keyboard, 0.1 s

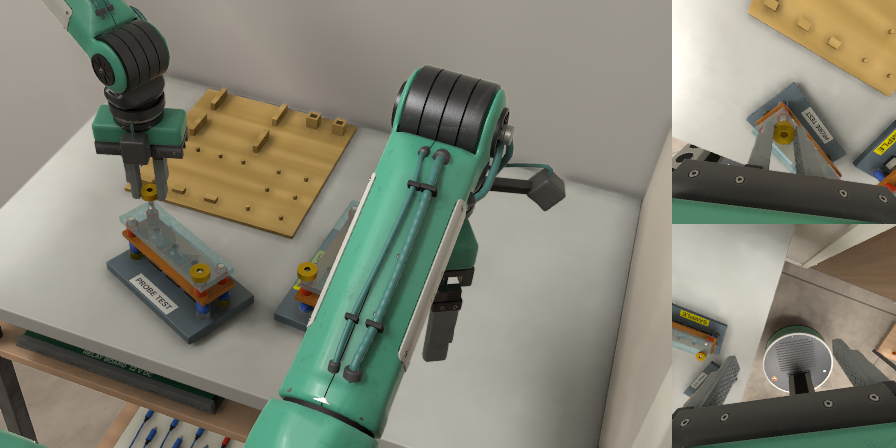R 107 616 565, 0 100 0, 15 0 -99, 110. L -217 794 914, 1 100 1, 100 -1 -5, 23. Base. Camera 917, 3 68 73, 100 -5 0

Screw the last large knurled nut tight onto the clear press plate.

L> f3 q1 x23
